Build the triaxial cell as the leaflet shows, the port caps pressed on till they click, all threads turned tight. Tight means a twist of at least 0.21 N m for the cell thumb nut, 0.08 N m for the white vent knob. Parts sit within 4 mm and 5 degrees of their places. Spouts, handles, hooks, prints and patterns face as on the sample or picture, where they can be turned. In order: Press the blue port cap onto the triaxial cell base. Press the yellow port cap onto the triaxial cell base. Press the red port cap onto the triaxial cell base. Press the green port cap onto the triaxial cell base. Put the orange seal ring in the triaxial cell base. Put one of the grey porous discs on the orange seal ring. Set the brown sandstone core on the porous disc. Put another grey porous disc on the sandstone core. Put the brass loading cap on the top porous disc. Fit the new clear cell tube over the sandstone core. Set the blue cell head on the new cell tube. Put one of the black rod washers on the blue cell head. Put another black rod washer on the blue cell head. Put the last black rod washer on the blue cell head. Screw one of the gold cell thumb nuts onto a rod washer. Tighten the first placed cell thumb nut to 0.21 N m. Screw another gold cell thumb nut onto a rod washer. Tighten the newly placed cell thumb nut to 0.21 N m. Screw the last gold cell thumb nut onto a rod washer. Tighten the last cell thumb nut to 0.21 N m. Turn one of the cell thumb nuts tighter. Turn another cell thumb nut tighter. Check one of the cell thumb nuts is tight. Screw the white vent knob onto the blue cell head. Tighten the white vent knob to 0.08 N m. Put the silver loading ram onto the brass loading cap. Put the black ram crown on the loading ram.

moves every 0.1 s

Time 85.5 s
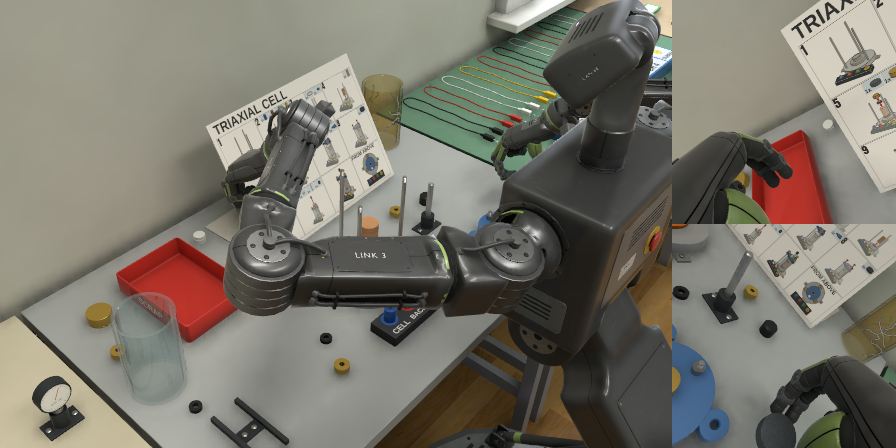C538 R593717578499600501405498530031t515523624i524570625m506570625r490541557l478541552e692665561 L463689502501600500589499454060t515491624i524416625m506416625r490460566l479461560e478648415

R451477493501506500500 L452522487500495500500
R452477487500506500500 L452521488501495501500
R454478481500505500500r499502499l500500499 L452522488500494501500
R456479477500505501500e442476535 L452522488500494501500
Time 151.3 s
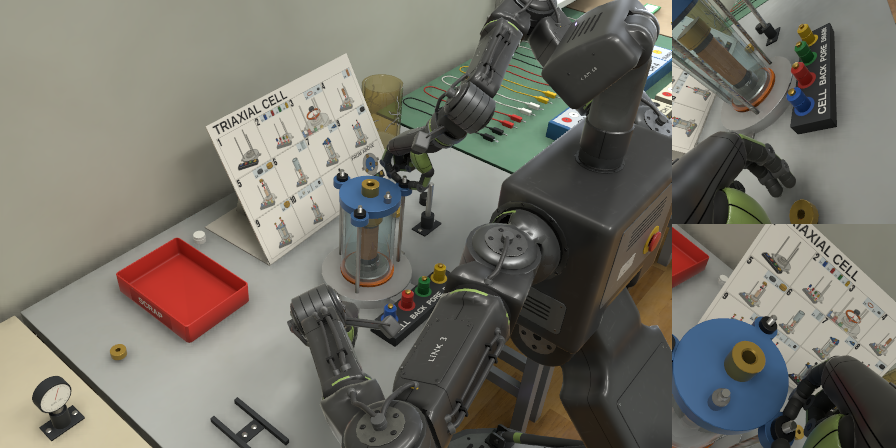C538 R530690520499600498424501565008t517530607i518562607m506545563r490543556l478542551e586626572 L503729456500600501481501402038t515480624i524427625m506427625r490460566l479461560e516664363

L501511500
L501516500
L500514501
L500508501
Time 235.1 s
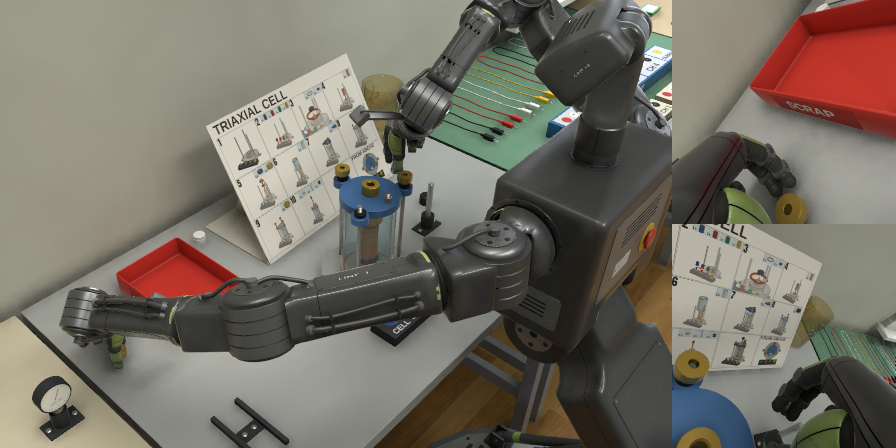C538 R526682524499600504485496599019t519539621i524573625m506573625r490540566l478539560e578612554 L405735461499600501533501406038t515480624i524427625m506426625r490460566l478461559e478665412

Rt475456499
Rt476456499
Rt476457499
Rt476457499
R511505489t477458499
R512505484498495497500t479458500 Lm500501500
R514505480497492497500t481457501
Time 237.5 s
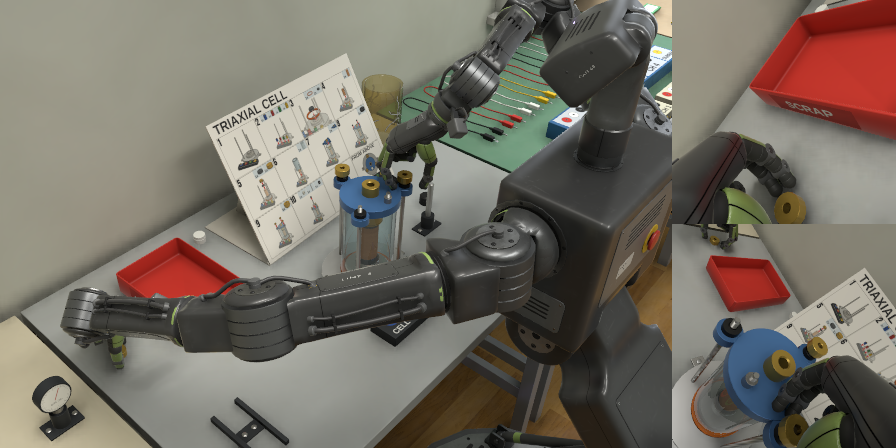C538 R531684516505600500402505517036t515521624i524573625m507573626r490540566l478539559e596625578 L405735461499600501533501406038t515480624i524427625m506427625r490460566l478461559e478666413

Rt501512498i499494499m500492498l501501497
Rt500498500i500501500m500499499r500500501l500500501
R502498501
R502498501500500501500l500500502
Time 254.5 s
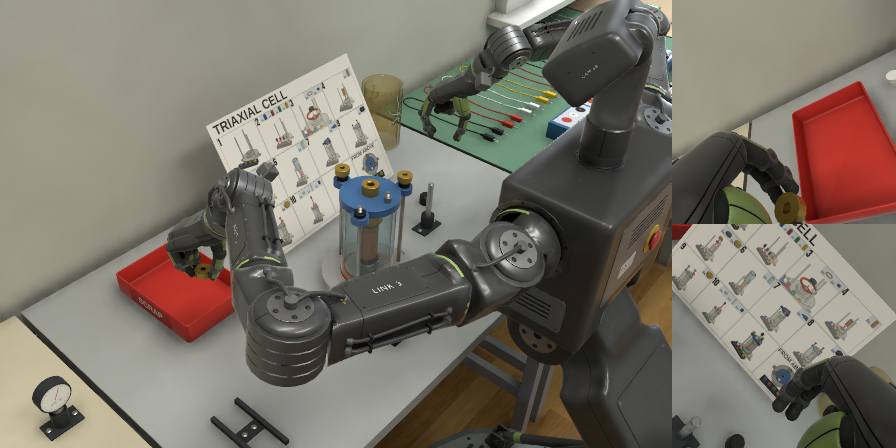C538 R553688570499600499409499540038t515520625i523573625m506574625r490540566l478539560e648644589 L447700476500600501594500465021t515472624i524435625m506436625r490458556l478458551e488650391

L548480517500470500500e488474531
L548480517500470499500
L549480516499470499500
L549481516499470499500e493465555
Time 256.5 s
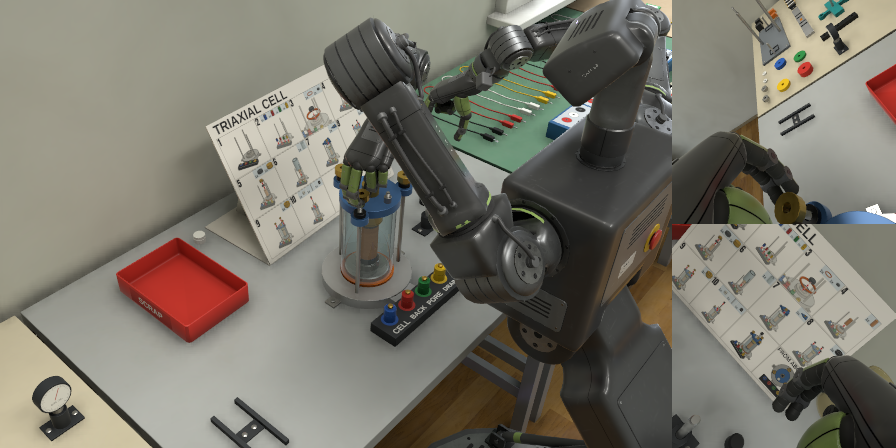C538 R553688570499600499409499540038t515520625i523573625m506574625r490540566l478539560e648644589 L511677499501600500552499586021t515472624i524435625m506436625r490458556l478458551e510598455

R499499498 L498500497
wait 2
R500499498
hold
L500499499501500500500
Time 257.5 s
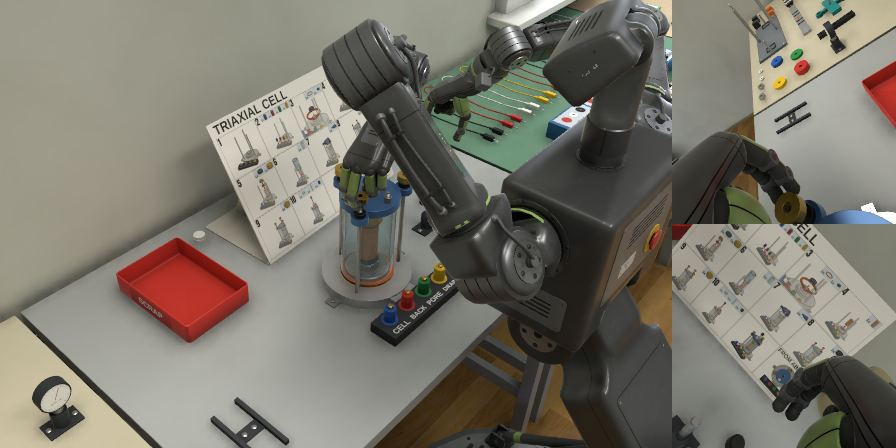C538 R553688570499600499409499540038t515520625i523573625m506574625r490540566l478539560e648644589 L510679500500600502552498586021t515472624i525436626m507436625r490457556l478458551e509599456

L500510499
L500508498
L500504499
hold
Lt503489498i498506498m499507498
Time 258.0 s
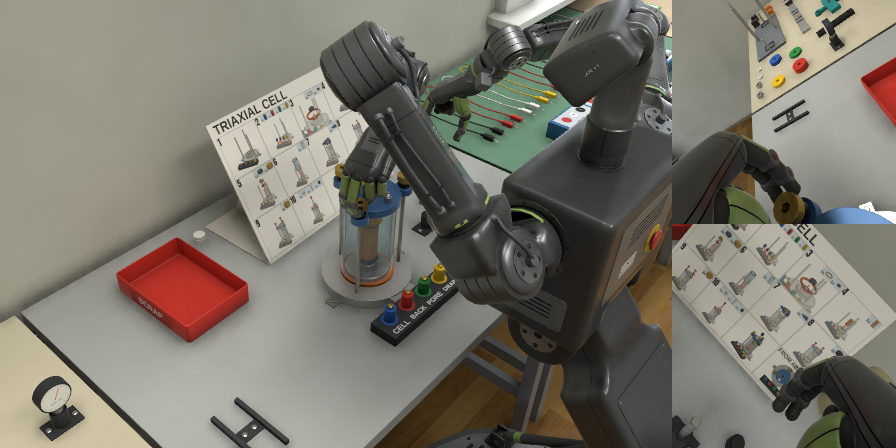C538 R553688570499600499409499540038t515520625i523573625m506574625r490540566l478539560e648644589 L510682499500600502552498586021t514471624i525436626m507435625r490457556l478458551e509600457

hold
L500500499500502499500t504484496i498509497m499509497
L500500499500507499500t505476492i498513496m500513495
L500501499500515500500t505475491
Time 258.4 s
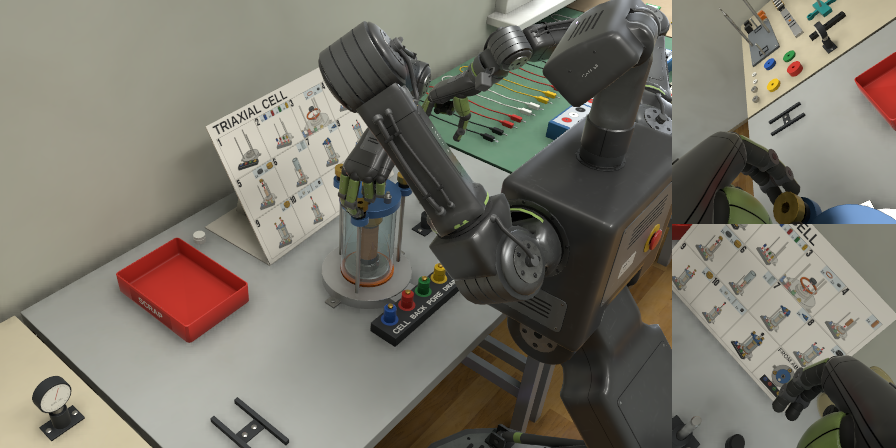C538 R553688570499600499409499540038t515520625i523573625m506574625r490540566l478539560e648644589 L510682499501600501558498582020t515471624i525436626m506436625r490457556l478458551e508600457

L500500499500524500500t504474491i497514496m500513495
L499500500500533499500i497514495
L499501500500542499500i497515495e493498479
L499501500500549499500
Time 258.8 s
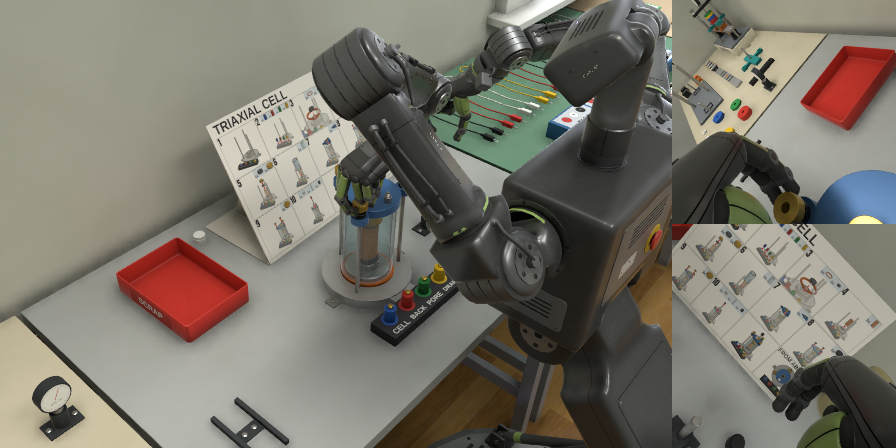C538 R553688570499600499409499540038t515520625i523573625m506574625r490540566l478539560e648644589 L510682499502600500592498540019t515471624i524436626m506436625r490457556l478458551e506599450

L499500500500551500500
L499500500500551500500
L499501500499551499500e478517455
L499501500499551499500
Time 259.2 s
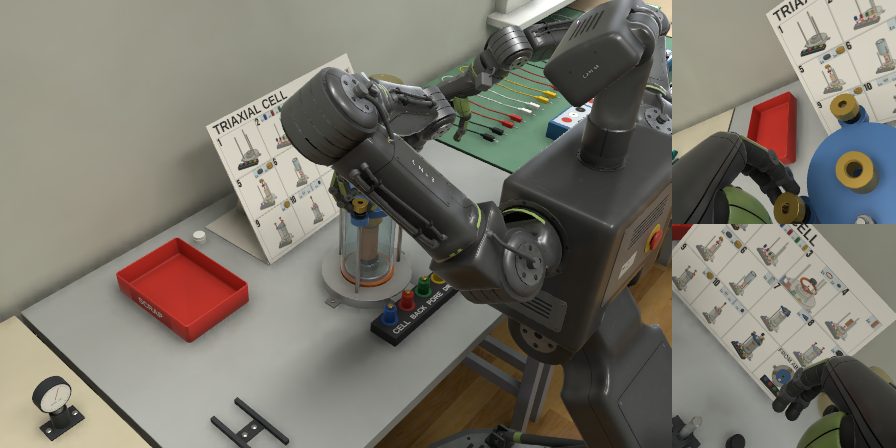C538 R553688569499600499409499540038t515520625i523573625m506574625r490540566l478539560e648644589 L510682499501600498594498465019t515471625i524437626m506437625r490457556l478458551e498604433

L500500500500551500500
L500500500500550499500e480538449
L500501500499548499500
L500501501499547500500
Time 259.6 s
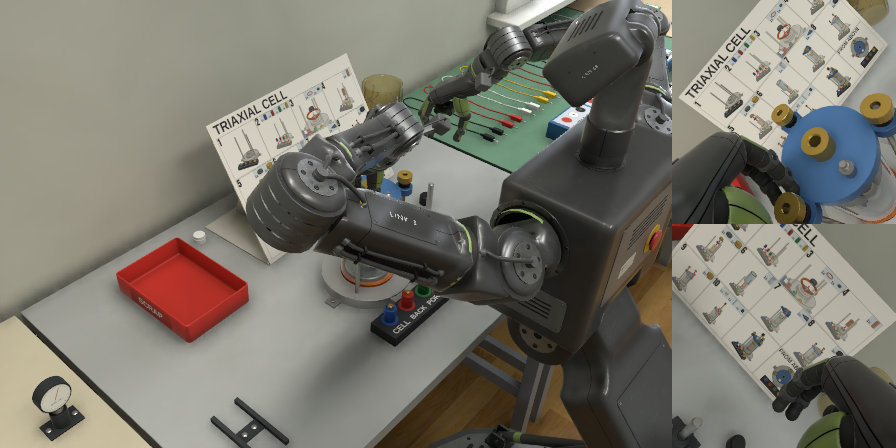C538 R553688569499600499409499540038t515520625i523573625m506574625r490540566l478539560e648644589 L510682499500600497546498411019t516471625i524437626m506437625r490457556l478458551e490619412

L500501501500545499500
L500500501500543499500
L500500500500543499500e490531494
L500501500499543499500
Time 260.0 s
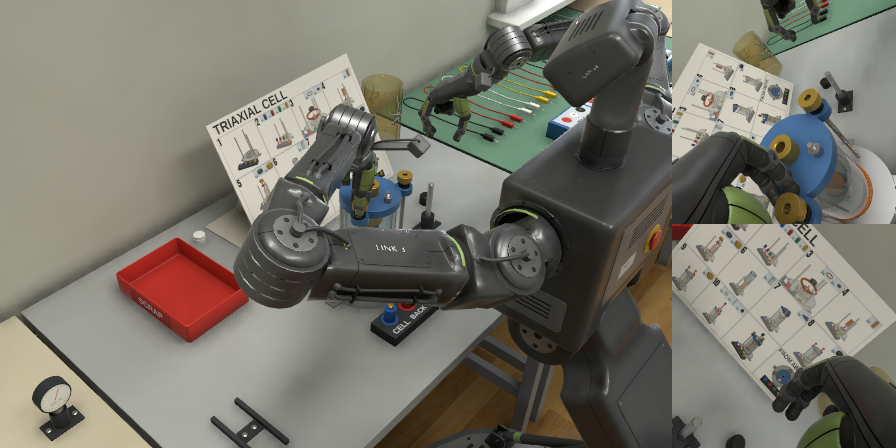C538 R553688569499600499409499540038t515520625i523573625m506574625r490540566l478539560e648644589 L510682499498600498483498402019t517471625i524437626m506438625r490457556l478458551e485633405

L500501500499544499500t500473490m500510496
L501501500499547499500
L500500500499549499500
L500500500499550499500
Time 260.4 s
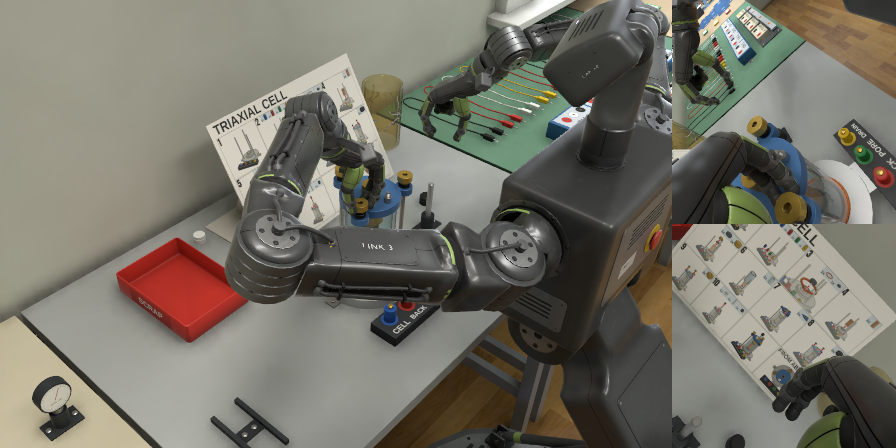C538 R553688569499600499409499540038t515520625i523573625m506574625r490540566l478539560e648644589 L510682500497600499423497436019t517471625i524436626m506438625r490457556l478458551e481639412

L500501500499550499500e492502539
L500500500499551499500
L500500500499551499500
L500501500499551499500e499501545
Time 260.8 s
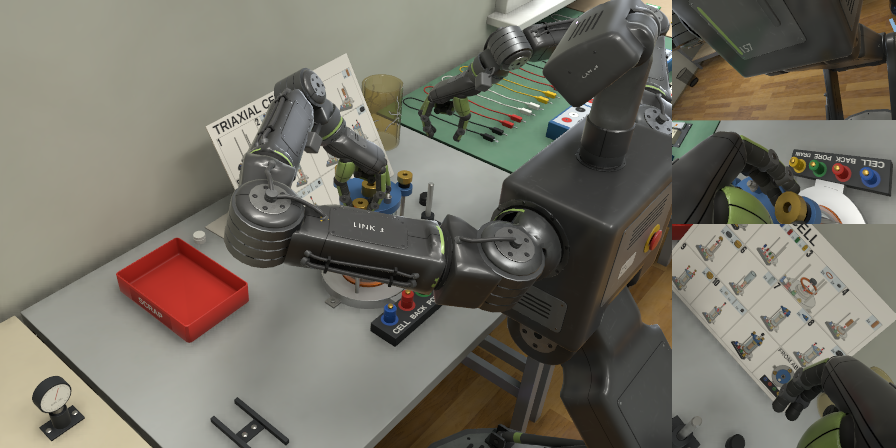C538 R553688570499600499409499540038t515520625i523573625m506574625r490540566l478539560e648644589 L510682500498600501400498506019t517471625i524436626m506438625r490457556l478458551e478641430

L500500499499551500500
L500500499499551501500t499474491
L500500500500551501500e507497538
L500500500499551500500e513480532
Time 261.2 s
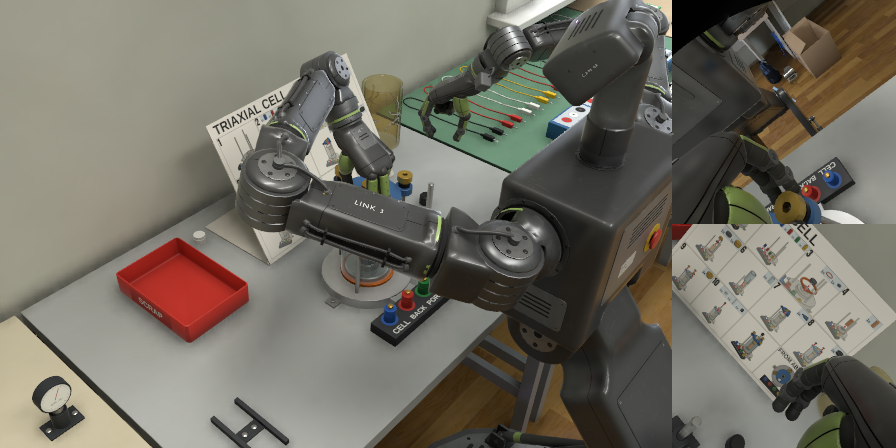C538 R553688570499600499409499540038t515520625i523573625m506574625r490540566l478539560e648644589 L510683499498600503432497574019t516470624i524436626m506437625r490457556l478458551e479640447

L501501499499548500500e517467525
L501500499499540501500e518466518
L500500499499529501500e515473511
L500500499499515500500
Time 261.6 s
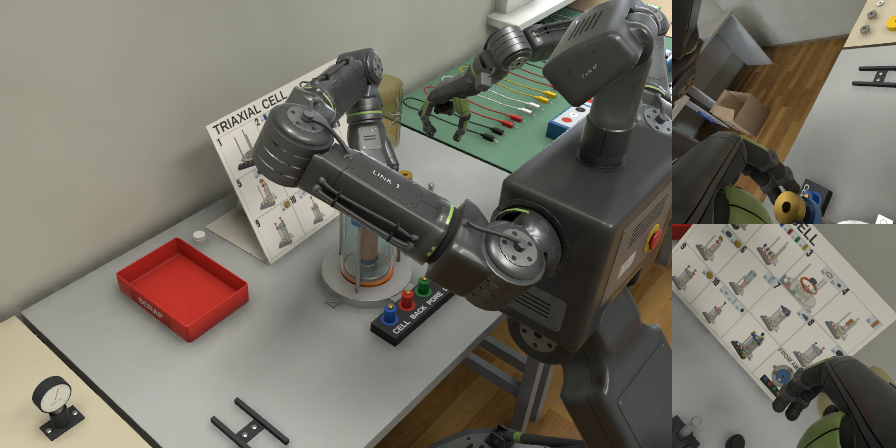C538 R553688570499600499409499540038t515520625i523573625m506574625r490540566l478539560e648644589 L510683499499600503478497598019t515470625i524436626m506437625r490457556l478458551e486627455

L500500499500505500500
hold
hold
L500499499500500500500
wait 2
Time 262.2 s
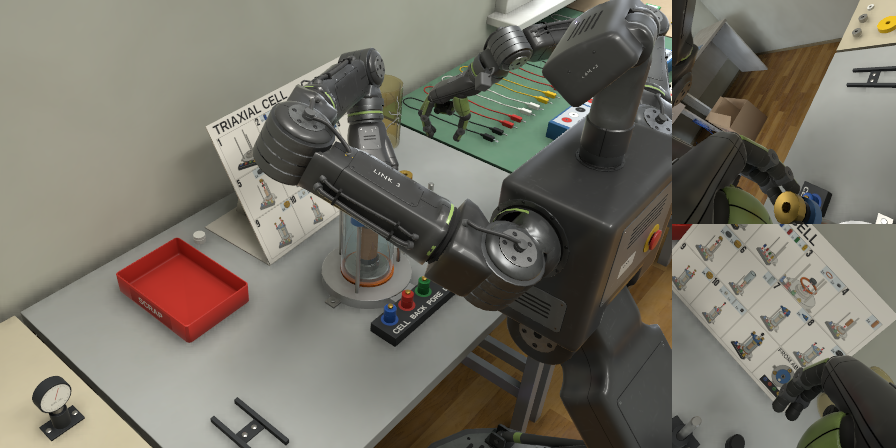C538 R553688570499600499409499540038t515520625i523573625m506574625r490540566l478539560e648644589 L510683499500600502480498598019t515470624i524436626m506437625r490457556l478458551e486627456

hold
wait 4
L500500499500499500500t500480493i498512496m500510496
L500501499500497501500t500492498i499505499m500504499
L500501500500493501500t500501500i500499500m500499500
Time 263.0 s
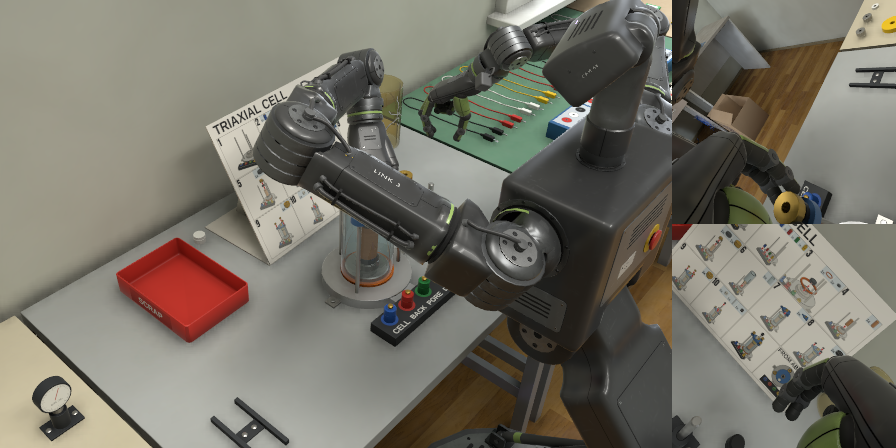C538 R553688570499600499409499540038t515520625i523573625m506574625r490540566l478539560e648644589 L510683499499600502477498597021t515471625i525436626m506436625r490457556l478458551e486627455

L500500500500487500500t500503500i500497500m500497500
L499500499500479500500t500505500i500495500m500496500
L499500499500470500500t501506500i499495500m500495500r500501504l500500502e496500487
L500499499501460500500t500504500m500495500l501502505
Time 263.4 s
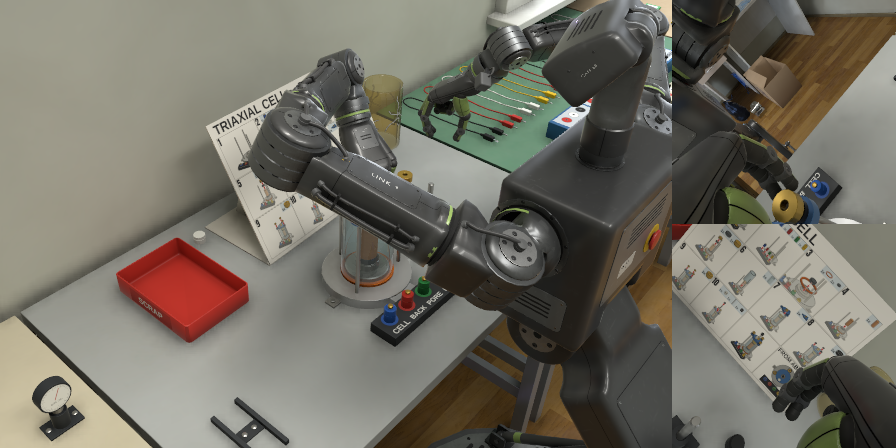C538 R553688570499600499409499540038t515520625i523573625m506574625r490540566l478539560e648644589 L510683500499600502443498582032t515477625i524430626m506430626r490458558l478458552e485627452

L500498498501452500500t500501500i499499500m501498500r500503504l500501503e494498472
L499499498500449500500m501500500r500501505l501502505
L499499498500449500500r500501505
L500499498501449500500m500501500
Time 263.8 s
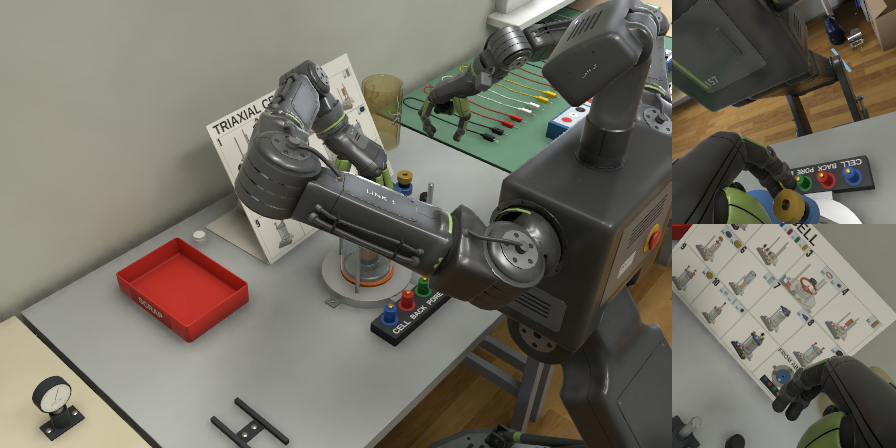C538 R553688570499600499409499540038t515520625i523573625m506574625r490540566l478539560e648644589 L509683500498600501402498519033t515477625i524429626m507429626r490460564l479461558e482628438

L500498499501449501500r500500502l500500502
L500499499500449501500r500500501e499509455
L501499499500449501500r500500501
L501499499501449501500
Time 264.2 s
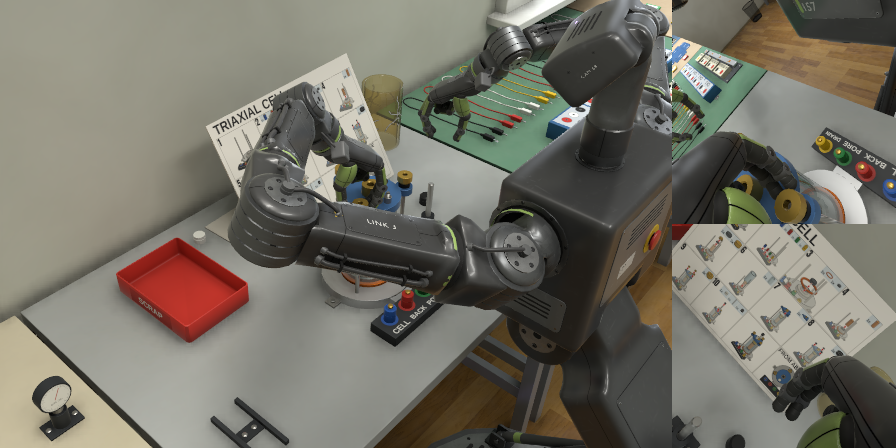C538 R553688570499600499409499540038t515520625i523573625m506574625r490540566l478539560e648644589 L509683500498600499417498445032t515477625i524429626m506430626r490460566l478461559e482630418

L500499500501449501500e513492463
L501498500501452501500
L501498500501456501500e517480479
L501499500501459501500
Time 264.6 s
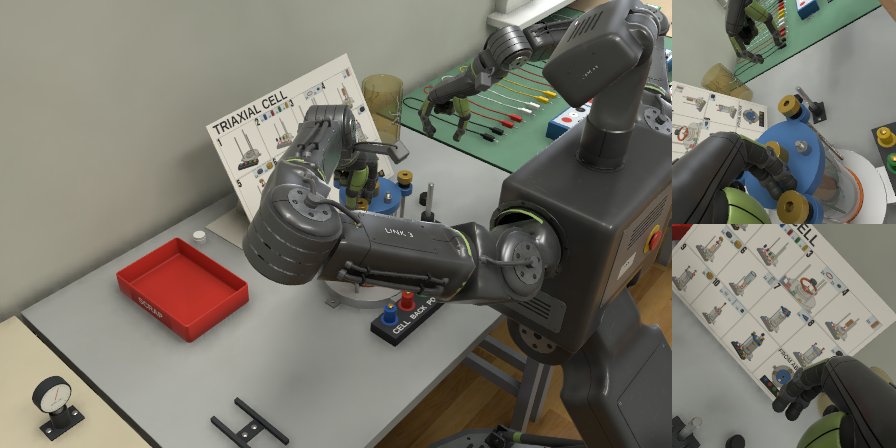C538 R553688569499600499409499540038t515520625i523573625m506574625r490540566l478539560e648644589 L509682500498600499472499404032t515477625i524429626m506430626r490460566l478461559e489625405

L501499500500462500500
L501498500500464500500e516474502
L501498500501464501500e509482507
L501499500501463501500e501491513
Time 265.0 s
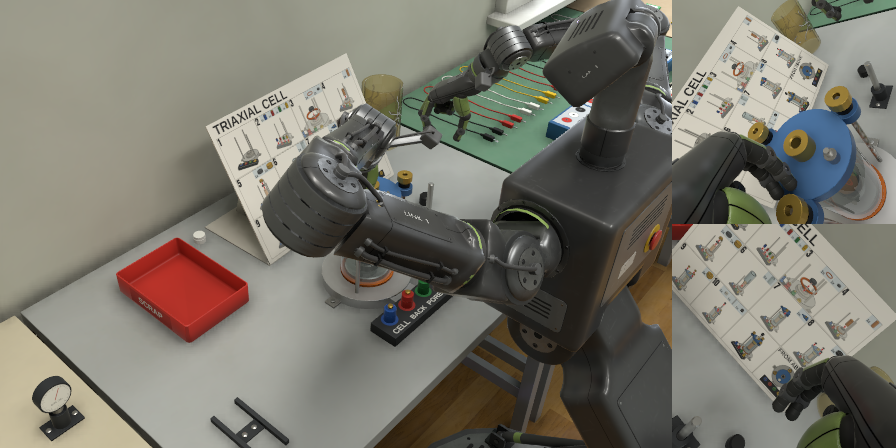C538 R553688570499600499409499540038t515520625i523573625m506574625r490540566l478539560e648644589 L510682500499600499525499403032t515477625i524429626m506430626r490460566l478461559e495615405

L500499500501462501500e496495521
L499498501501457501500e497490533
L500498501501451500500
L501499501501449500500
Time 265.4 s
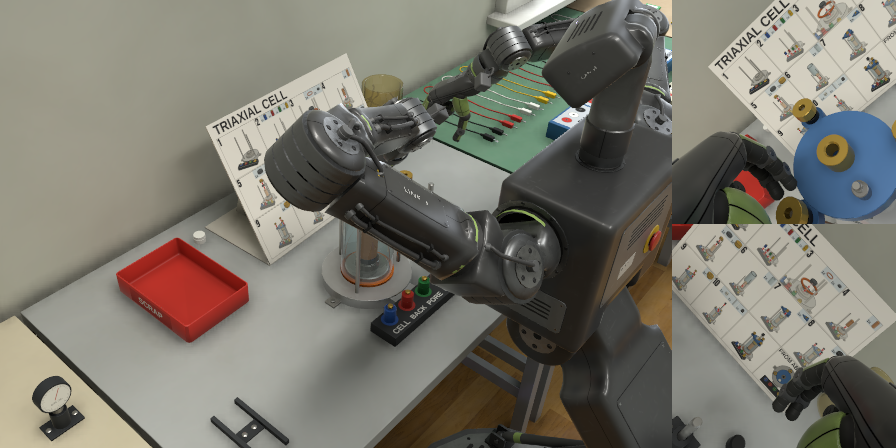C538 R553688569499600499409499540038t515520625i523573625m506574625r490540566l478539560e648644589 L509682500501600499580499440033t514478625i524429626m506430626r490460566l478461559e495609419

L501499501501449501500t501498500
L501499500500448501500e528472554
L500499499500448501500
L500499499500448501500
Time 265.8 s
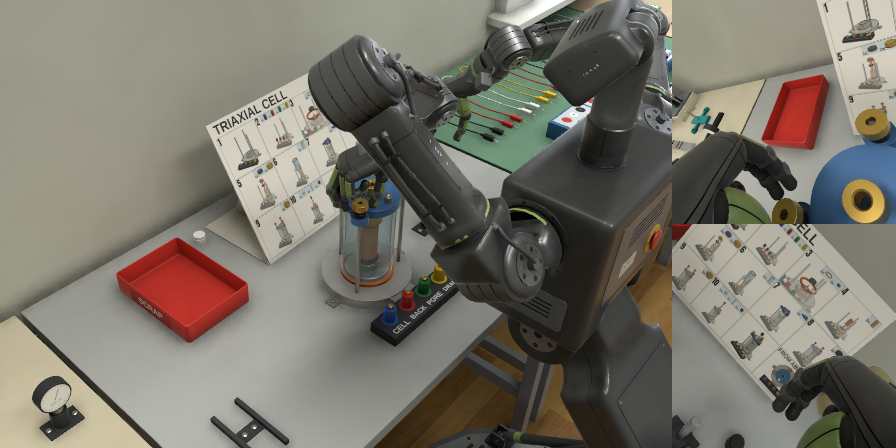C538 R553688570499600499409499540038t515520625i523573625m506574625r490540566l478539560e648644589 L510682500500600499599500514032t515476625i524429626m506430626r490460566l478461559e506598441

L500500499500449500500e519495539
L500500499501449500500e509503533
L500500498500450501500e497512526
L500500498500456501500
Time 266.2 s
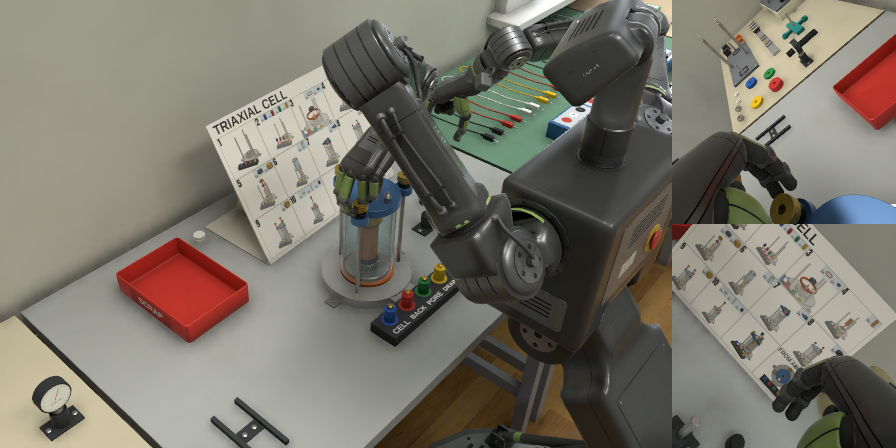C538 R553688570499600499409499540038t515520625i523573625m506574625r490540566l478539560e648644589 L510682500501600500562499578031t515476625i524429626m506430626r490460566l478461559e509599456

L500500498500465500500
L500499498500480500500
hold
hold
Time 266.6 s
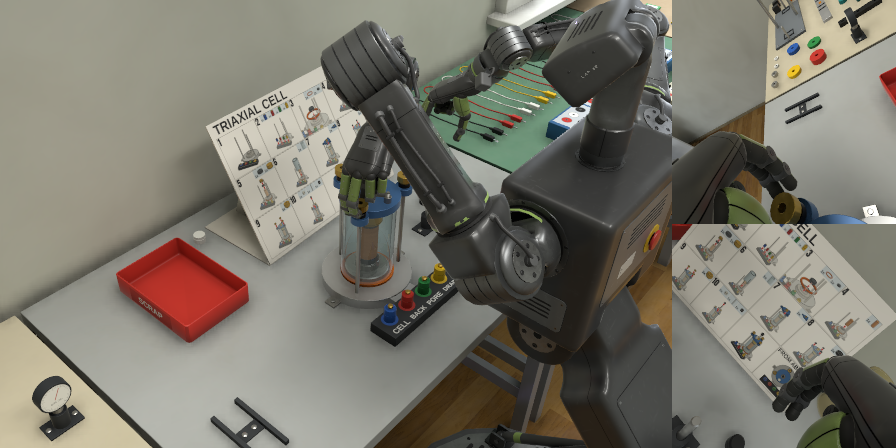C538 R553688570499600499409499540038t515520625i523573625m506574625r490540566l478539560e648644589 L510682500501600500540500592032t515476625i524429626m506430626r490460566l478461559e509601459

hold
L500500497501501500500t500494500i500507500m500506500
L500500496501503500500
L500499497500508500500t500494500i500508500m500506500
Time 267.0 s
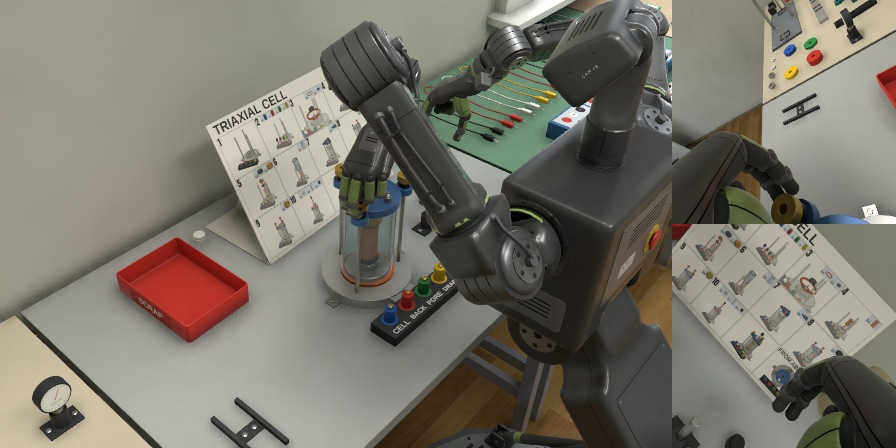C538 R553688570499600499409499540038t515520625i523573625m506574625r490540566l478539560e648644589 L510682500501600501544499590023t515472625i524435626m507433626r490460566l478461559e509600458

L501499498500513500500t500500499i500508499m500500499
L501499498500521499500i500508499
L500499499500530499500t500489497i499506498m500507498r500500499l501500499
L501499499500540498500t501478494i498509497m499511497r500500497l501500497
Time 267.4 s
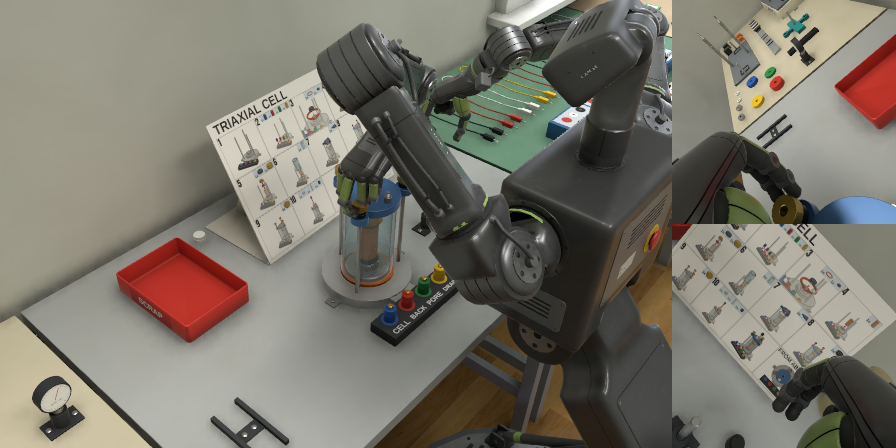C538 R553688570499600499409499540038t515520625i523573625m506574625r490540566l478539560e648644589 L510682500502600500574499568021t516472624i524438626m507435625r490460565l479461559e508600455

L501499499500547498500t502471490i497512495m499514495e492498476
L501499499500551499500t501475491m499512495r500500497
L501499499500552499500t501473491i498514495m500513495r500500497l501500498
L501499498500551498500l501499498e479512458
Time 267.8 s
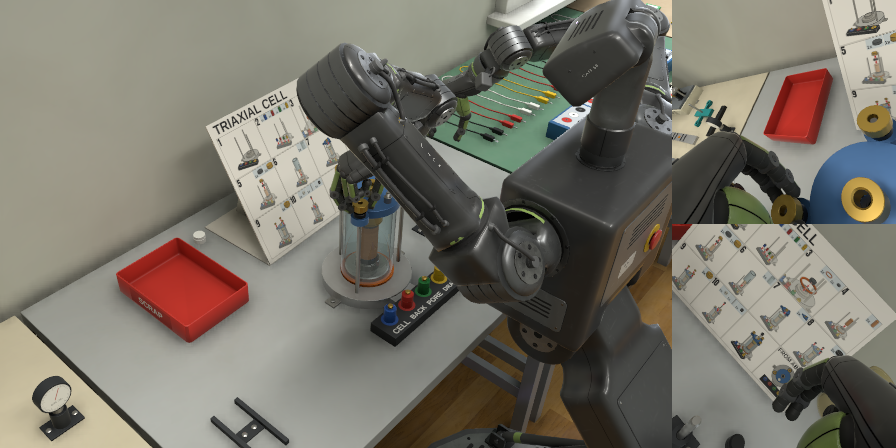C538 R553688570499600499409499540038t515520625i523573625m506574625r490540566l478539560e648644589 L510683500502600498600498498019t517471624i524439626m506436625r490460562l479461556e502601443

L501499498499551498500i498513495r500500497l500500498
L501499498499551498500t500474490r500499497l500500498
L501499498500551498500e476535446
L500499497500550498500m499513494r500499497l500499498
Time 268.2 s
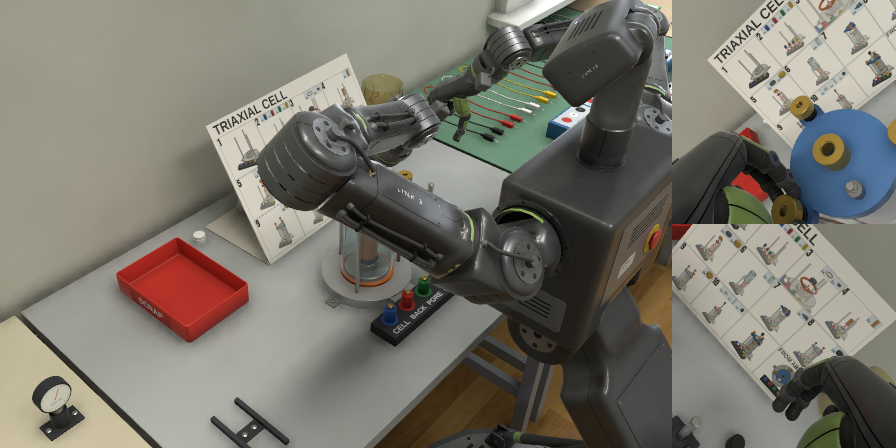C538 R553688570499600499409499540038t515520625i523573625m506574625r490540566l478539560e648644589 L511682500501600495570496429018t517470625i525439625m506435625r490459559l479460553e492612422

L500499497500548498500
L500499498500545498500e489535465
L500499498500543498500r500499499l500499499
L500499498500543498500e489535486
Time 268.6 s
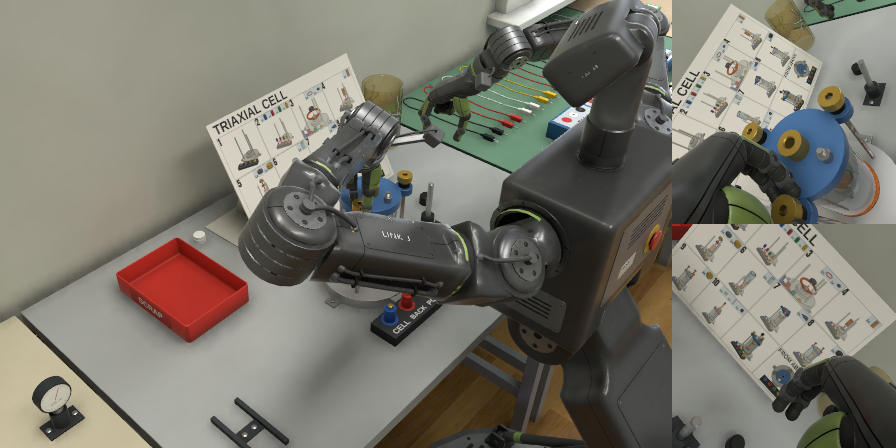C538 R553688570499600499409499540038t515520625i523573625m506574625r490540566l478539560e648644589 L511682499499600495509496401018t517470624i525439625m505436625r490459557l478459552e487627407

L499499498500544497500e485541497
L499499499499545497500t498474490r499499499l500499499e484539509
L499499499499548498500
L499499499499550498500
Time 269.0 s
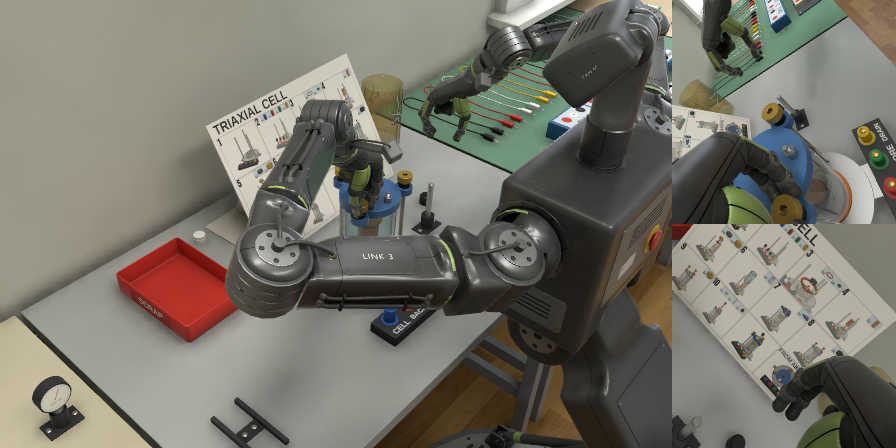C538 R553688569499600499409499540038t515520625i523573625m506574625r490540566l478539560e648644589 L510682499497600496443495418018t517470624i525439625m505435625r490458556l478458551e481642409

L498499499499551497500
L498499499499552497500
L499499499499552498500
L499499500499552498500e496502547
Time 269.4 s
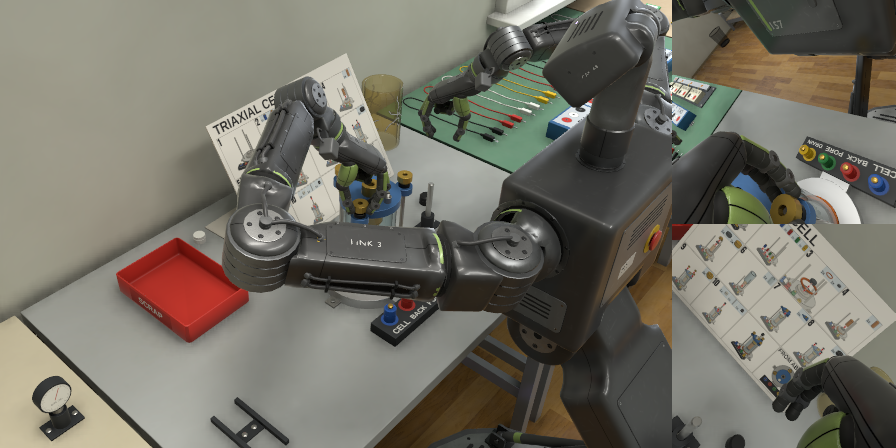C538 R553688570499600499409499540038t515520625i523573625m506574625r490540566l478539560e648644589 L510683498497600498402496481018t516470624i524439625m505435625r489458556l478458551e477646424

L499499500499552498500
L500499500499552498500e503495546
L500499500499551499500
L500499500499551499500t498475491m501514495r500499500e508490540
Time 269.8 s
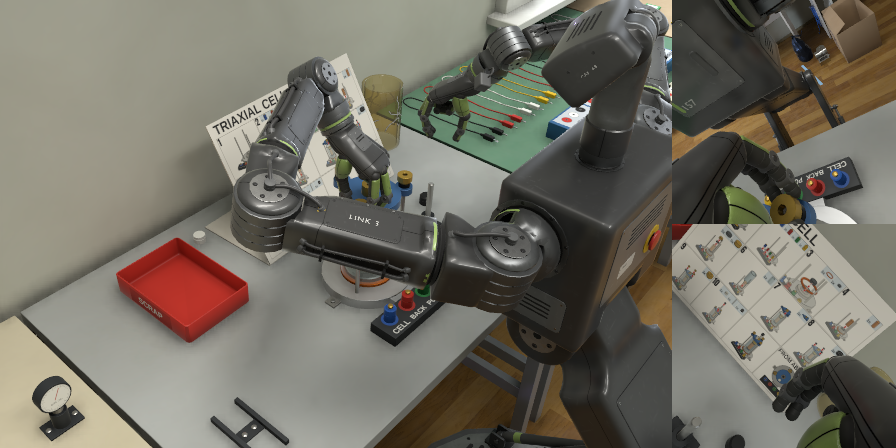C538 R553688570499600499409499540038t515520625i523573625m506574625r490540566l478539560e648644589 L509683498498600501417498555018t516470624i524439625m505435625r489458556l478458551e478645443

L501499501499552499500e513474534
L501499500499550499500e517463528
L501499500498543499500e517465519
L502499499498533500500e516471514
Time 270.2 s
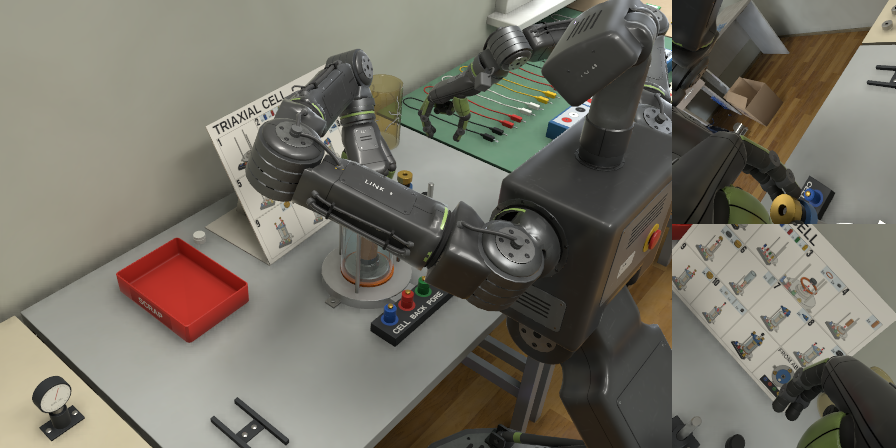C538 R553688570499600499409499540038t515520625i523573625m506574625r490540566l478539560e648644589 L509683499499600501470499595018t515470624i525440625m507435625r490457556l478458551e483632454

L502499499499518500500
hold
hold
hold
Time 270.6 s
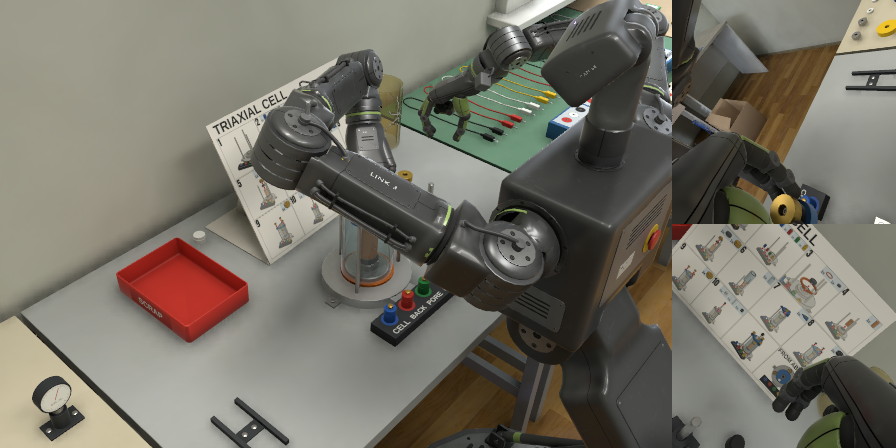C538 R553688570499600499409499540038t515520625i523573625m506574625r490540566l478539560e648644589 L509683499499600501480499598018t515470624i525440625m507435625r490457556l478458551e486629456

L502499498500499500500t499482494i498508497m499510496e502495500
L502499498500497500500t500495499i499502499m500503499e504491500
L502499498499492500500t500501500i500499500m500499500e504490499
L502499499499487500500t500503500i500496500m500496500
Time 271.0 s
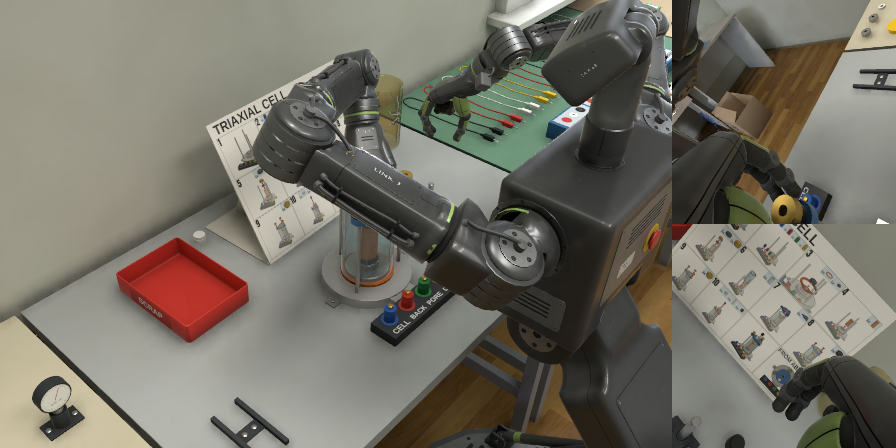C538 R553688570499600499409499540038t515520625i523573625m506574625r490540566l478539560e648644589 L509683499499600501472499596022t515473625i525438625m507434625r490457556l478458551e487626455

L502499499500478500500t500505500i500494500m500495500e499498493
L502499499501469500500t500505500i500492500m500494500r500501502l500501501
L501498499501460500500t500503500i499493500m500499500r500502506l500502503
L500499498501453500500t500501500i499497500r500501504l501502506
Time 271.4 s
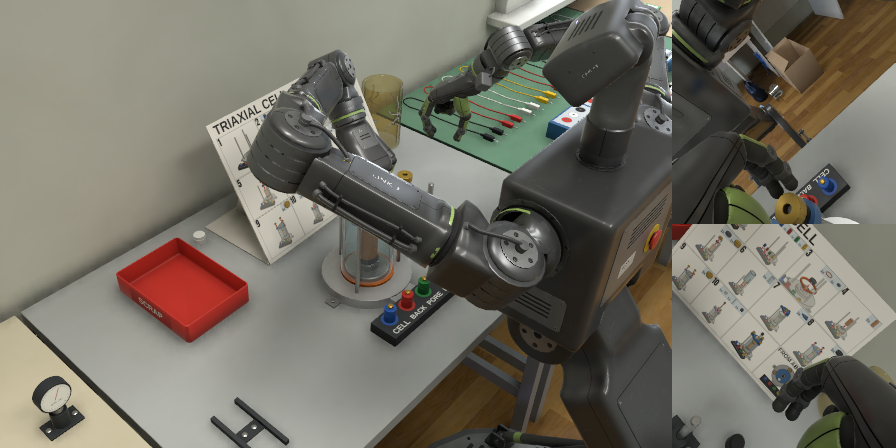C538 R553688570499600499409499540038t515520625i523573625m506574625r490540566l478539560e648644589 L510683499499600501429498570033t515477625i524430625m507429625r490459559l478459553e485626449

L500499498501449500500t500499500r500501507l501501503e492502465
L501499499500449500500r500501505l501502503
L501498499500449501500l501501503e492512457
L500499498501449501500r500500502l501501503
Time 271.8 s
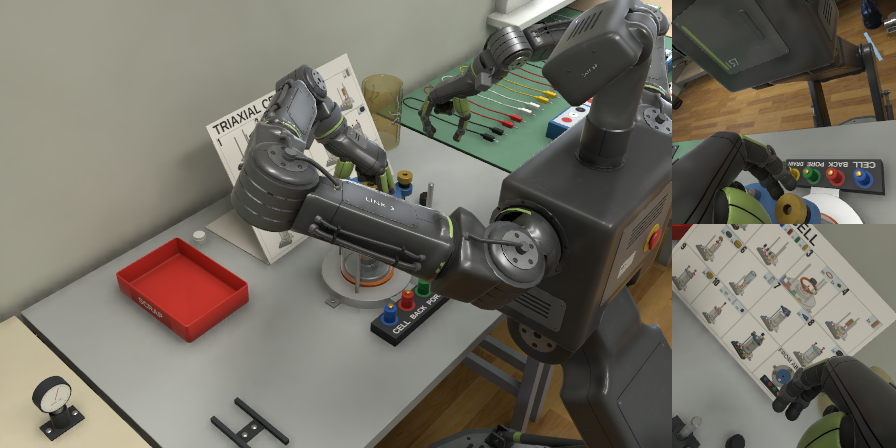C538 R553688570499600499409499540038t515520625i523573625m506574625r490540566l478539560e648644589 L510682499498600501400498500032t515476625i524430625m506430625r490460565l479461558e482628433

L500499498501449501500r500500501
L501499499501449501500l500500502e507497455
L501499500501448501500e509499458
L501498500501449501500
